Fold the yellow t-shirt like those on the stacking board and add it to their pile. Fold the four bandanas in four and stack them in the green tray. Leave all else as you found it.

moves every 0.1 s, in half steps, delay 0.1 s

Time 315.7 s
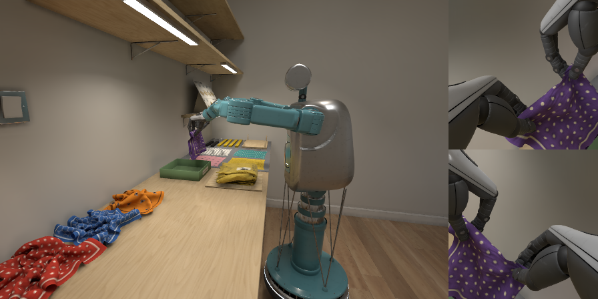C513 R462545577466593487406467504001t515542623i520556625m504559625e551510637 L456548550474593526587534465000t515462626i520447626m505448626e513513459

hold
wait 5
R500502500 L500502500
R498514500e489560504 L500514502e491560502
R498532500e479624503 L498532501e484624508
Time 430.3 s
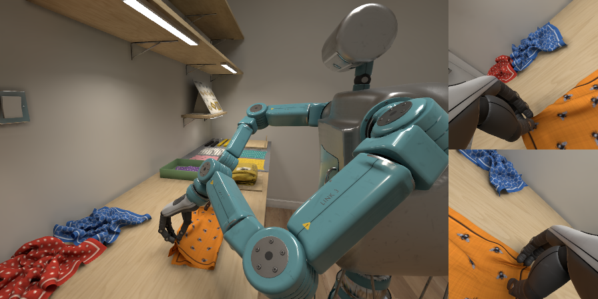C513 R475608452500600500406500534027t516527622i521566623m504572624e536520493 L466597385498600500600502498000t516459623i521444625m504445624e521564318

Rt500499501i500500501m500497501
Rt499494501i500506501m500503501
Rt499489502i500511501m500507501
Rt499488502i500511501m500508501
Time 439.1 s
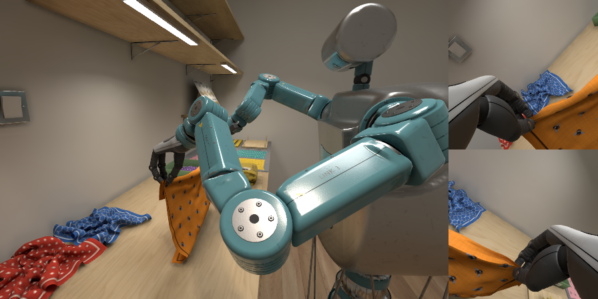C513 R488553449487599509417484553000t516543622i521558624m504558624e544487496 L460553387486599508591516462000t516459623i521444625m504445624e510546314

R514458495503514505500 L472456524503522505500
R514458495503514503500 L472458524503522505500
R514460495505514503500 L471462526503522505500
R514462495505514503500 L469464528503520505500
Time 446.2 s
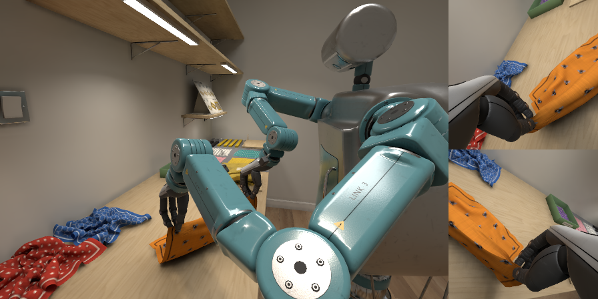C513 R521579417504600495433507574000t516543622i521557624m504558624e527497463 L469579372504600495570494429000t516459623i521444625m504445624e521552299

R483468521505500505500 L483468521505500505500e485486513
R477460525505500505500 L477460525507500506500
R475454529507498506500 L475454529507500506500
R472452532509500506500 L474452533507500506500
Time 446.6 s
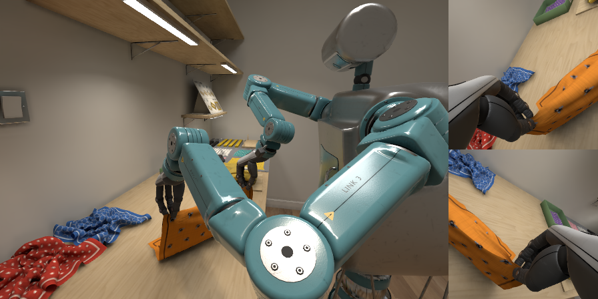C513 R517572422501600498433502574000t516543622i521557624m504558624e529492467 L464572376501600499570499429000t516459623i521444625m504445624e518550302

R474452533509500506500 L472450532506500508500
R472452532507500506500 L471452534508500508500
R472452532507500506500 L471452534508500508500
R472452532509500506500e524464522 L472452532507500506500
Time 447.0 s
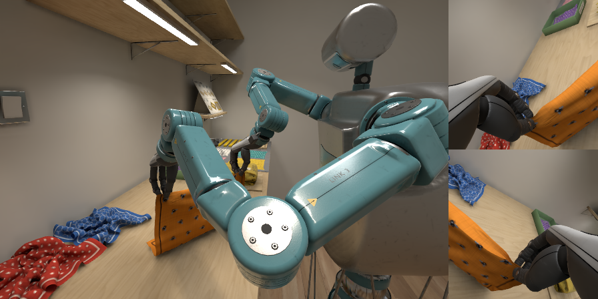C513 R511562429497600504433495574000t516543622i521557624m504558624e533486473 L458562384496600504570506429000t516459623i521444625m504445624e513546308

R472452532508500508500 L472452532507500506500
R472450532506500508500 L474452533506500508500
R474450533507500506500 L474450533508500508500
R473452535507500506500 L472452532509500506500
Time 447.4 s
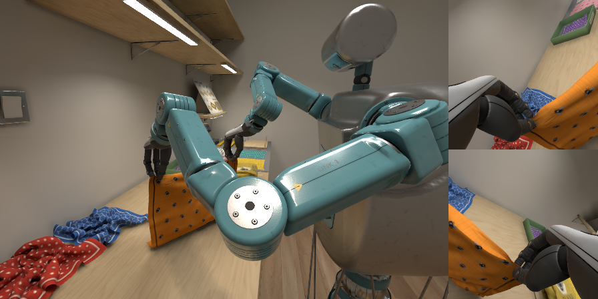C513 R505551436492599509433488573000t516543622i521557624m504558624e538479478 L453552391491599509569512429000t516459623i521444625m504445624e508542315

R471456534509500506500 L469456534509500506500
R466460537509500506500 L466460537506500508500
R464464541508500508500 L466464541506500508500
R463472545507500506500 L463470545507500506500
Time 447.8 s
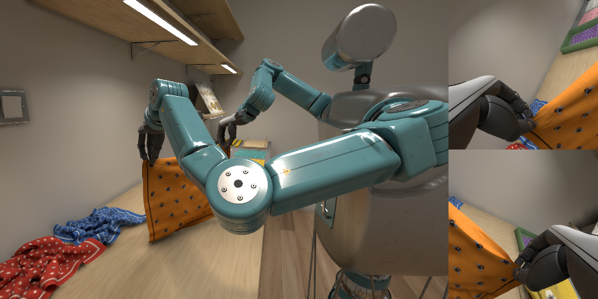C513 R499542443488598515433481572000t516543622i521558624m504558624e542476482 L446543398487598514569519430000t516459623i521444625m504445624e505537323

R463478545505500505500 L463478545507500506500
R466484541505500505500e514496518 L466484541505500505500
R471488536 L471488534503498505500
R477492525503500503500 L477492525503498503500
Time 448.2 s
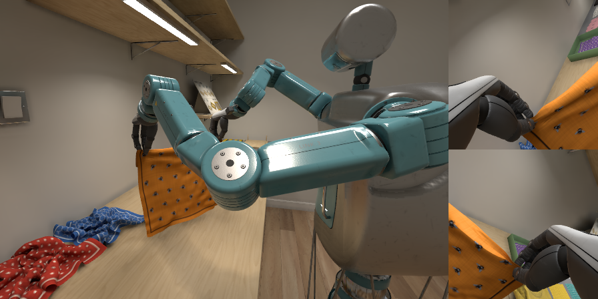C513 R491538452484597518434476571000t516543622i521558624m504558624e546475487 L438538407484597518568524431000t516459623i521444625m504445624e502533332

R486496517 L485496519503500503500
R492500508 L492500508
R497500503
L500500500
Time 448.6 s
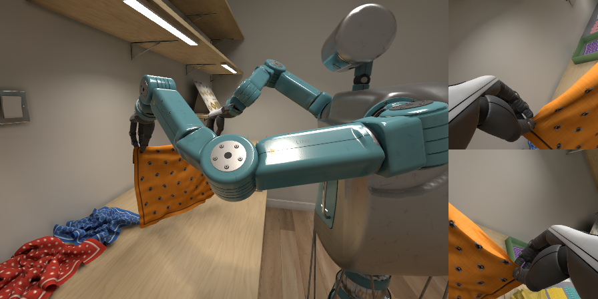C513 R488537456484597520434475571000t516543622i521558624m504558624e547475489 L435537411482596520568526431000t516459623i521444625m504445624e502531336

hold
hold
hold
hold
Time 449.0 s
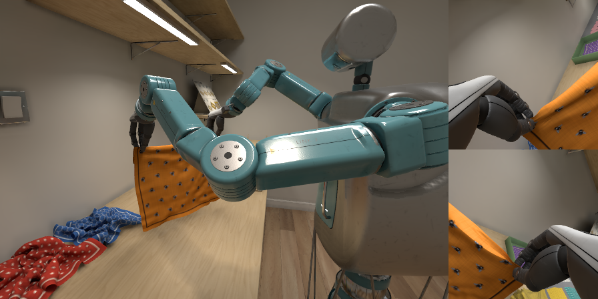C513 R488537456484597520434474571000t516543622i521558624m504558624e547475489 L435537411482596520568527431000t516459623i521444625m504445624e502531336

hold
hold
hold
hold
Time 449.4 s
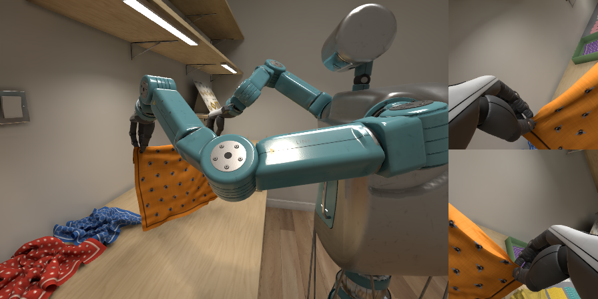C513 R488537456484597519435475571000t516543622i521558624m504558624e547475489 L435537411482596520568527431000t516459623i521444625m504445624e502531336

R503504497 L503504497499500498500
R506508491 L506508491
R511516486498500500500 L511514486497500497500
R517520481497500497500 L517520481497500497500
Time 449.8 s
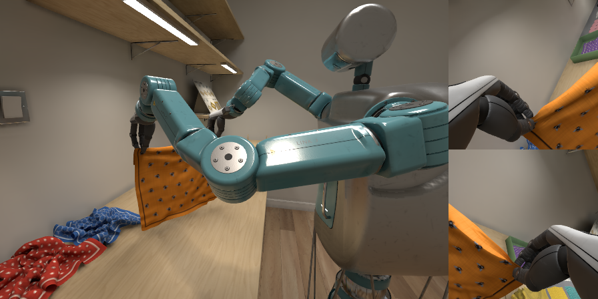C513 R489538455483597519435474571000t516543622i521558624m504558624e546475489 L436538410483597519568525431000t516459623i521444625m504445624e502531336

R523524475495500497500 L523524475495500495500
R526524469495500497500 L526524469495500495500
R529522466495500495500 L529522466495500495500
R531520464495500495500 L531522464495500495500
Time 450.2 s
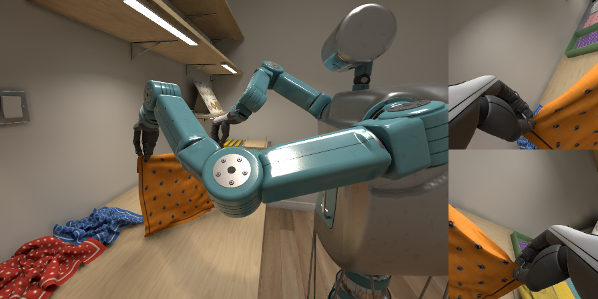C513 R494543449486598516434479572000t516543622i521558624m504558624e544477487 L441543404486598516569521430000t516459623i521444625m504445624e503535330

R531520464495500495500e487500476 L531518464495500495500
R529520464495500495500e488498474 L529518464495500495500
R529520464495500495500 L529520466495500495500
R529522466495500495500 L529522466495500495500
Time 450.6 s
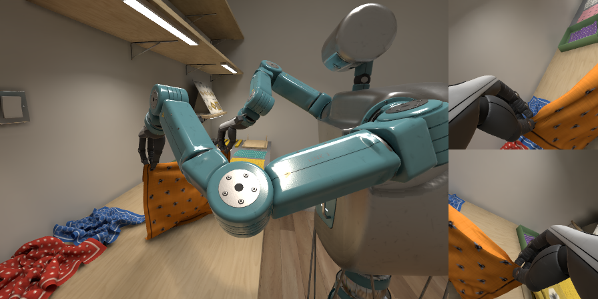C513 R501548441489599513433483573000t516543622i521557624m504558624e541477482 L448548396489599512569516430000t516459623i521444625m504445624e505539323

R528524468495500495500 L528524468493500494500
R528526468493500496500 L528526468493500494500
R526530469493500496500 L526530469495502495500
R525532471495500495500 L524532469495500495500
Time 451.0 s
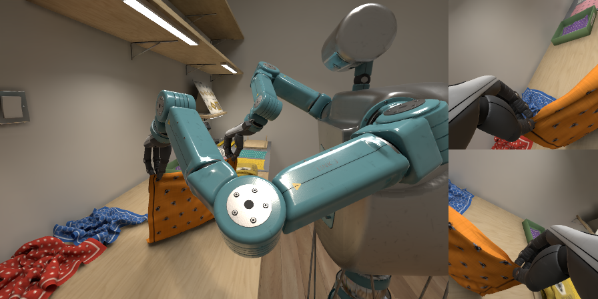C513 R506552435492599509433488573000t516543622i521557624m504558624e538479478 L453552390493599509570511429000t516459623i521444625m504445624e508542316

R525532471495500495500 L523534471495500495500
R525534471495500495500 L525534473495500495500e516510467
R523536473495500495500 L525534473495500495500
R523536473495500495500 L523536473493500494500
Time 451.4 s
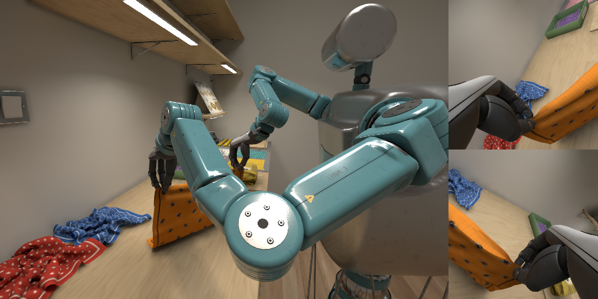C513 R512560428496600505433493574000t516543622i521557624m504558624e534483473 L459560383496600505570506429000t516459623i521444625m504445624e511545309

R523534473493500496500 L523536473493500494500
R523534473493500496500 L523536473495500495500
R523536473493500494500e488518474 L523536473495500497500
R523538473495500495500 L523536473493500494500
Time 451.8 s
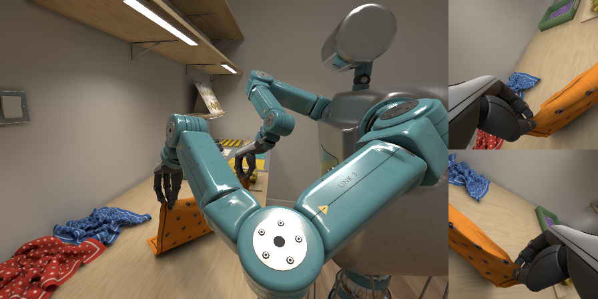C513 R517567422499600500432499574000t516543622i521557624m504558624e531488469 L464567377500600501570501429000t516459623i521444625m504445624e515548304

R523538475495500495500 L523536475493500494500
R523536475495500495500 L521536474495500495500
R518532477495500497500 L518534477495502497500
R515528481495500497500 L515528481495500497500
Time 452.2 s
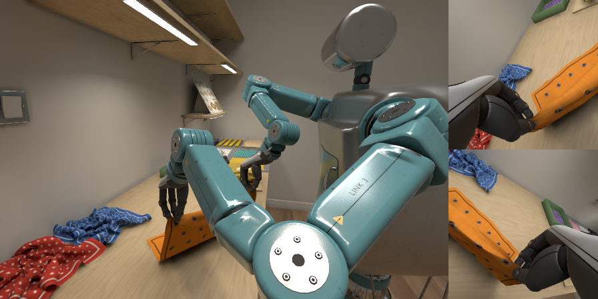C513 R522575417503600497433504574000t516543622i521557624m504558624e528493463 L469575372503600497570495429000t516459623i521444625m504445624e519550299

R511522486 L511522486497500497500
R508514492499500498500 L508514492499500498500
L505508495
R500502498498500500500
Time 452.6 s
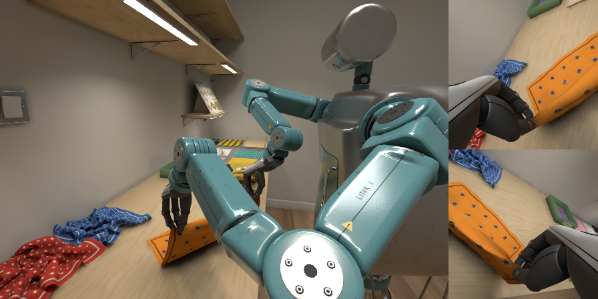C513 R524579414504600495433506574000t516543622i521557624m504558624e527497460 L471579369505600495570493429000t516459623i521444625m504445624e522551296

hold
hold
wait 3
R499502506502500500500 L497502505501500502500
R495504511503500503500 L493504511503500503500
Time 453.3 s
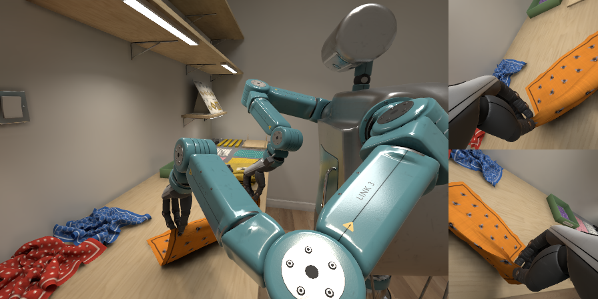C513 R524579414504600494433507574000t516543622i521557624m504558624e527497460 L471579369505600494570493429000t516459623i521444625m504445624e522551296

R491508519507500506500 L492508517505500505500
R488510524509500506500 L489512522508500508500
R485514527510500509500 L483516529510500509500
R480518532512500511500 L480518532512500511500
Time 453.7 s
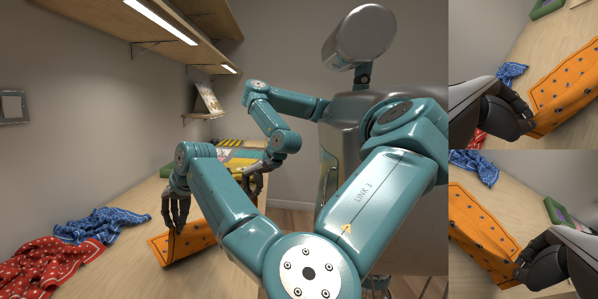C513 R522581417501600499433502574000t516543622i521557624m504558624e527497460 L469581372501600498570498429000t516459623i521444625m504445624e522553297

R478520534516500512500e495520495 L478518532513500513500
R476520531516500512500e494532499 L476520531515500514500
R475520529515500514500e494532499 L475520529518500512500
R474522531515500514500e496532501 L475520529517500514500
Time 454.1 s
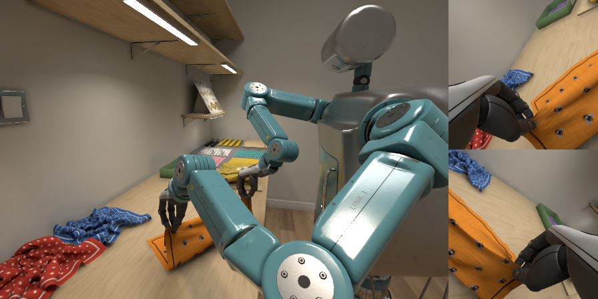C513 R518585424493599508433489573000t516543622i521557624m504558624e526501460 L464585379493599507570510429000t516459623i521444625m504445624e523557300

R475524529517500514500e494538501 L477524529515500514500
R475522529515500514500e496536499 L475524529515500514500
R475524529515500514500e497538503 L475524529515500514500
R475524529515500514500e499540506 L475522529515500514500
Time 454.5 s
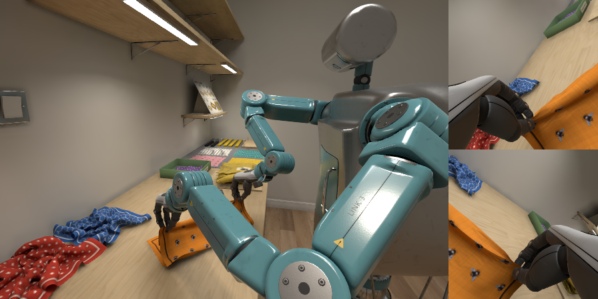C513 R512589431483597519435474571000t516543622i521558624m504558624e525508460 L459589386484597519568525431000t516459623i521444625m504445624e526562303

R477526529516500512500e498536500 L477524529516500512500
R477524527516500512500e500536502 L477526527516500512500
R478522524514500511500e501538506 L478524524514500511500
R483520521510500511500e502534509 L483518521510500511500
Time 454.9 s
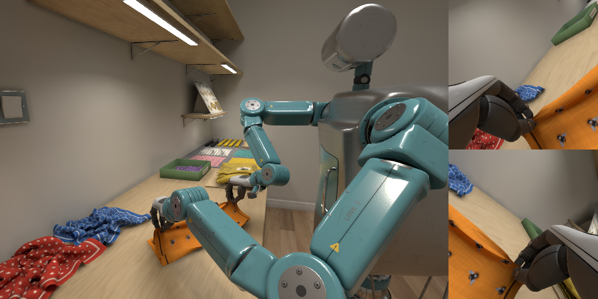C513 R507593437476593529437463568000t516543622i521558624m504558624e524516461 L454593391476593528566537434000t516459623i521444625m504445624e528566308

R488516516508500508500e501524504 L488516516508500508500
R491508510e501514502 L491510510507500506500
R497504505503500503500e501510504 L495506505
hold
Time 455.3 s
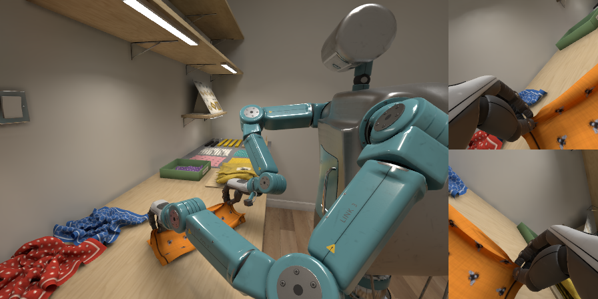C513 R503597441470589536440453565000t516543622i521558624m504558624e525521462 L450597396470589535563546437000t516459623i521444625m504445624e528569311

hold
L500498500
hold
R500500500 L500498500
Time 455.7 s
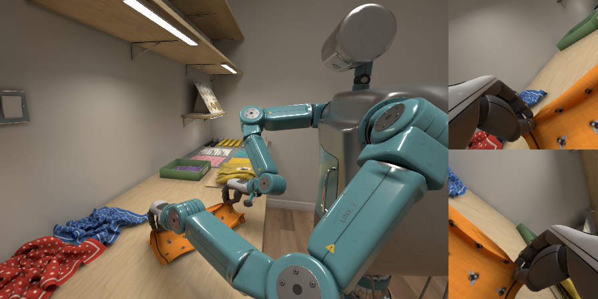C513 R503597441469588536440453565000t516543622i521558624m504558624e525522462 L450597396470588536562547437000t516459623i521444625m504445624e528569311

R498498500 L500496502
R498494501 L497492503
R497492503502500500500 L494488507501500502500
R495494505501500502500 L491488510503500503500
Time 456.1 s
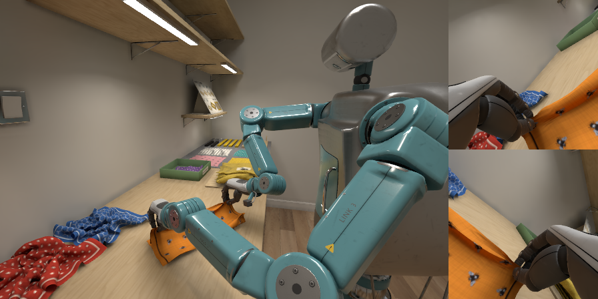C513 R503597441469588536440453565000t516543622i521558624m504558624e525522462 L450596396469588536562547437000t516459623i521444625m504445624e528569311

R492496508503498503500 L488490516503498503500
R491500510 L485494519503498503500
R491506512 L485500521501500502500
R489512510e504514517 L486506517
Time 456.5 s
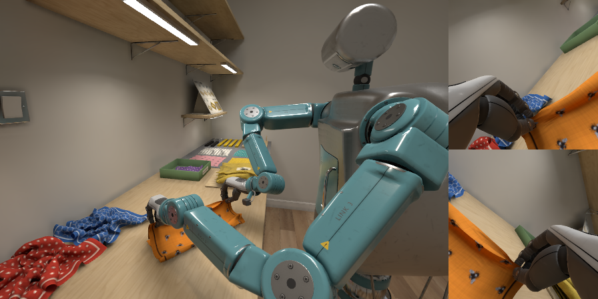C513 R501596443468587538441451563000t516543622i521558624m504558624e525521463 L447594399467587537562549439000t516459623i521444625m504445624e527569314

R492518508496500499500e506524520 L489512514499500498500
R497522505495500497500e506522520 L495518505495500495500
R500524500491500494500e506520520 L500522498491500494500
R503520497488500491500e508520527 L504522493488500491500
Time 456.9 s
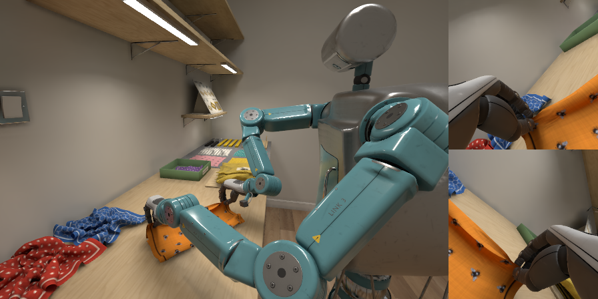C513 R500599445469588536440452564000t516543622i521558624m504558624e526524466 L445597402469588536562548438000t516459623i521444625m504445624e525568318

R505518495485500486500e512520536 L508522494485500486500
R505514495483500486500e515520543 L508518492483500486500
R505512495481500485500e515516541 L509516490481500485500
R506510493481500485500 L509516488481500485500
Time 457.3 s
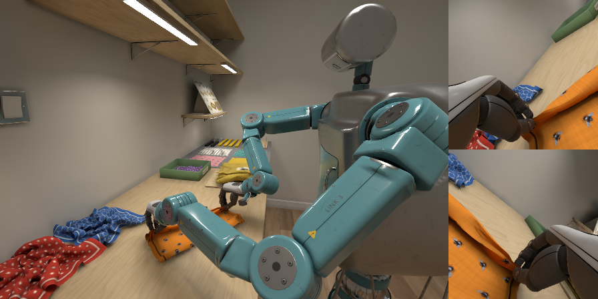C513 R501603444476593528437463568000t516543622i521558624m504558624e528529473 L446601401475593529566538435000t516459623i521444625m504445624e523566319

R506508493481500485500 L509514490481500483500
R506508493483500486500 L509514490481500483500
R503508495483500484500 L508514492483500484500
R503508497483500486500 L506512493483500486500
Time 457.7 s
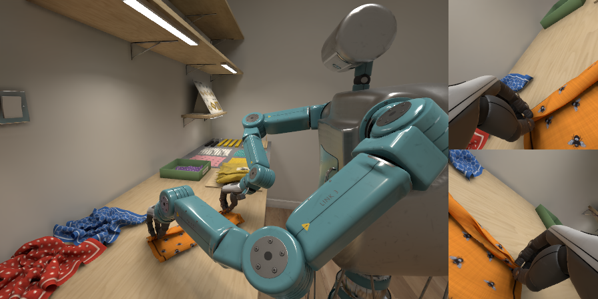C513 R502605442487598514434481572000t516543622i521557624m504558624e530529480 L449605397487598514569519430000t516459623i521444625m504445624e520564320

R503506497484500488500 L503508495484500488500
R503506497488500489500 L503506497488500491500
R502504499492500492500 L503504497492500492500
R500502498495500497500 L502502499
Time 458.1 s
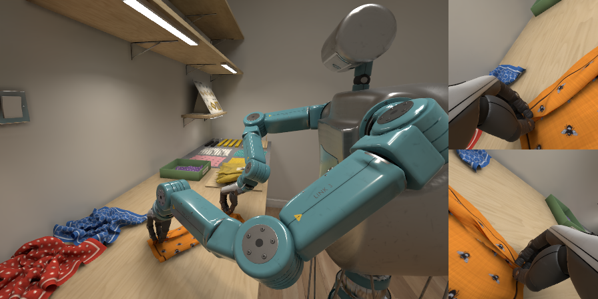C513 R503607440497600504433495574000t516543622i521557624m504558624e532529484 L450607396496600503570505429000t516459623i521445625m504445624e517561324

R500500500
hold
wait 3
R500502500 L500502500
hold
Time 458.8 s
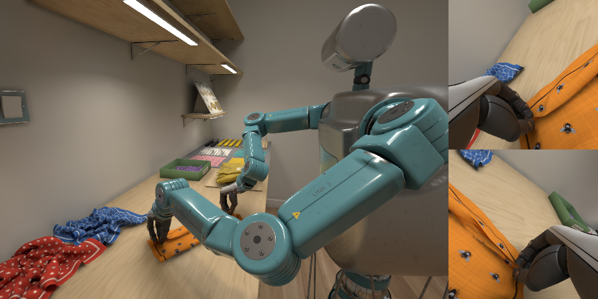C513 R504607440498600501432498574000t516543622i521557624m504558624e533529485 L450607396498600502570503429000t516459623i521445625m504445624e517561324

L500502500
R500502500 L500502500t500495498i499505498m500501500
Lt499501500i499501500m500499501
R500504500 Lt499505501i500498500m500498501
